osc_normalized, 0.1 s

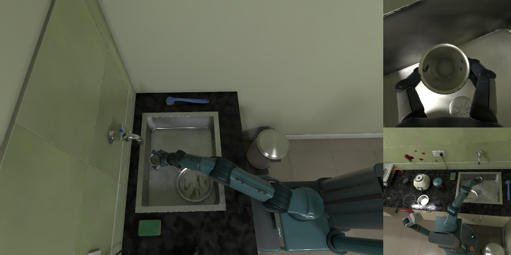R 723 -257 91, 58 -21 -79, -35 -94 -1, 57, tips 0 -41 122, 10 30 123, -10 31 123. Camera 549 63 1256, -2 -40 -92, -100 2 1

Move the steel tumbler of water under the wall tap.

[0.018, 0.008, -0.036, 0.000, 0.000, 0.000, 0.20, 0.000, 0.000, 0.000, 0.000, 0.000, 0.000, 0.000, 0.000, 0.000]
